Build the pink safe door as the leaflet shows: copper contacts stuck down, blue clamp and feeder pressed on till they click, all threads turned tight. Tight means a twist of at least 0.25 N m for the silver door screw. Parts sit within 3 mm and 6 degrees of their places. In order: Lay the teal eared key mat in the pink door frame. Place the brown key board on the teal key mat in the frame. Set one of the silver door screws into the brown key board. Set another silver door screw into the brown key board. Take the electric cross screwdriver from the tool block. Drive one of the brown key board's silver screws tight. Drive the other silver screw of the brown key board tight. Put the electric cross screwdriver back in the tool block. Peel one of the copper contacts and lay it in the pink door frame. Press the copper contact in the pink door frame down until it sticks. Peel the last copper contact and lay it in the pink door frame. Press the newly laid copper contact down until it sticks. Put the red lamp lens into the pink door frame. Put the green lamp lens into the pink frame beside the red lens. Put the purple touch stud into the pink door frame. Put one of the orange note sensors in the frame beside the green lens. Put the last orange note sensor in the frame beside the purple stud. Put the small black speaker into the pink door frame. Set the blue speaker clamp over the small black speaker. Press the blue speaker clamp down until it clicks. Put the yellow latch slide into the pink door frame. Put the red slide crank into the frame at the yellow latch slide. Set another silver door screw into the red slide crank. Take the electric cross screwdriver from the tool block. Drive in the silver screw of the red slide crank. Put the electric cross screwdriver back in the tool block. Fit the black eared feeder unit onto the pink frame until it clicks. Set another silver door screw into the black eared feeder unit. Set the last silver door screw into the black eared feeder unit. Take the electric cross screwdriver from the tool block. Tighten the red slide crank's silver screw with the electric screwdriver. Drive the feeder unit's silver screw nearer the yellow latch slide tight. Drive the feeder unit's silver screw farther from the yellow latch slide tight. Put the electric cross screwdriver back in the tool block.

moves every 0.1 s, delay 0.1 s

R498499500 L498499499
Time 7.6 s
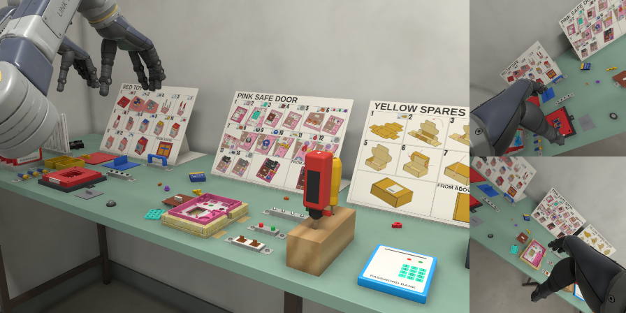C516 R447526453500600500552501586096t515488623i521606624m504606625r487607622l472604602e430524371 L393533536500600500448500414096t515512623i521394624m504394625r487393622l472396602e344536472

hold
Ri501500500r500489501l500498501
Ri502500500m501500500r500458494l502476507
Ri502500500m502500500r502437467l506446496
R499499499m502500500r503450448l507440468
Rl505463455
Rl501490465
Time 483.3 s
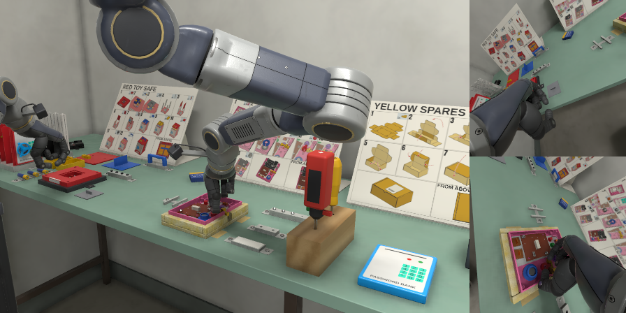C516 R488602480502600494485506599012t518527607i518563608m507544567r490542560l478540554e539527399 L382583504500600500457500410003t518467606i518440607m507457574r490460566l478461560e369577420

R499480499t500503499m500500505r500498504l500499504
R499486499m500500504r500499503l501499503
R499493499l500500502
Rr500500502
Rm500500501l500500501
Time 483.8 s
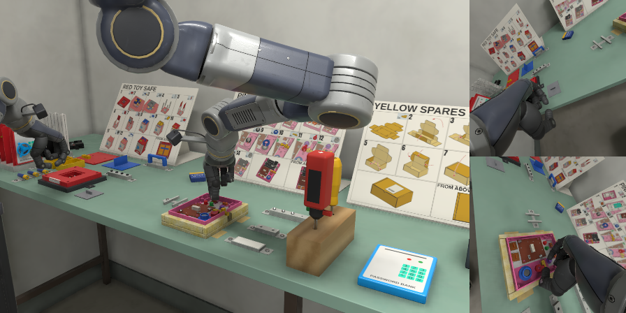C516 R488596480502600494485506599008t518530606i518564608m507543574r490540565l478539559e540523399 L382583504500600500457500410003t518467606i518440607m507457574r490460566l478461560e369577420

hold
hold
R497486497501502500500
R494471495502504500500
R492459493502506500500e504486498
R491453491501508500500e504482503
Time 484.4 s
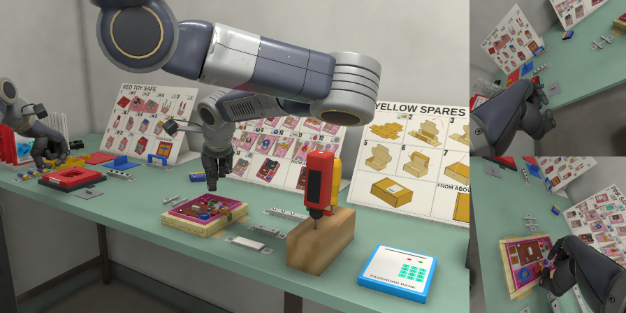C516 R486585478502600496490504599008t518530606i518564608m507543574r490540566l478539560e541520397 L382583504500600500457500410003t518467606i518440607m507457574r490460566l478461560e369577420

R489449491502508500500e504482504
R489449491502508501500e503481506
R489449490502508501500e502478509
R489451491501508500500
R492464493501506500500
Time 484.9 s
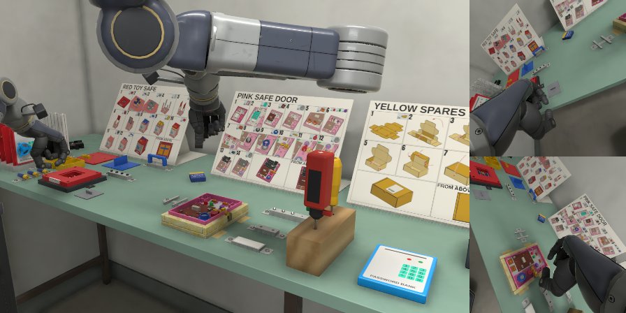C516 R480556473501600500507500600008t518530606i518564608m507543574r490540566l478539560e543509401 L382583504500600500457500409003t518467606i518440607m507457574r490460566l478461560e369577420

R495479496
R497490498500501500500
hold
hold
hold
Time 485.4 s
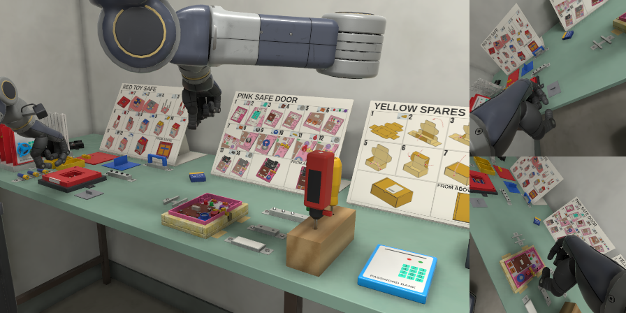C516 R479552473501600500509500600008t518530606i518564608m507543574r490540566l478539560e543506403 L382583504500600500457500410003t518467606i518440607m507457574r490460566l478461560e369577420

B499497500
B496488500
B491475500
B486463500
B482453500
